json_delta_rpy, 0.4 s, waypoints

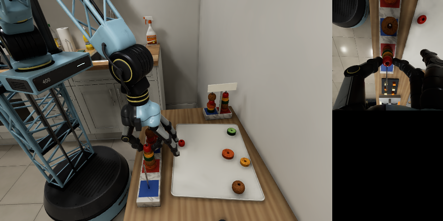R 691 -162 134, -1 0 -100, 94 34 0, 23, tips 0 -25 175, 30 95 176, 0 22 177, -30 95 176. Camera 922 -511 546, -33 76 -56, 93 35 -7

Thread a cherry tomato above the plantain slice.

{"arm": {"position": {"x": 0.5, "y": 0.0, "z": -3.4}, "grip": 0.16, "thumb": {"thumb_x": 0.0, "thumb_y": -1.0, "thumb_z": 0.0}, "index": {"index_x": 0.0, "index_y": -0.1, "index_z": 0.0}, "middle": {"middle_x": 0.0, "middle_y": 1.1, "middle_z": 0.1}, "ring": {"ring_x": 0.0, "ring_y": 0.3, "ring_z": 0.1}}}
